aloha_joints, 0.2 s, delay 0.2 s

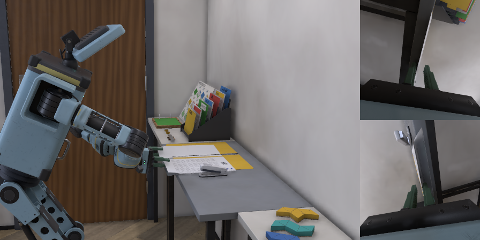R joints 89 7 -118 96 -19 -97 27, 524 3 21, 99 1 -15, -15 0 -99, 16. L joints 31 43 -49 106 -66 -45 15, 528 246 3, 100 -6 -4, 4 -1 100, 21. Torso joints 422. Base. Camera 246 -1896 641, 17 96 -21, 98 -17 1
[0.549, 0.751, -0.847, 1.856, -1.153, -0.780, 0.259, 0.19, 1.559, 0.130, -2.065, 1.683, -0.328, -1.699, 0.473, 0.14, 0.422, 0.000, 0.000, 0.000]

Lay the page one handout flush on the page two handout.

[0.549, 0.753, -0.847, 1.862, -1.151, -0.783, 0.254, 0.10, 1.547, 0.193, -2.087, 1.861, -0.352, -1.810, 0.452, 0.14, 0.422, 0.000, 0.000, 0.000]
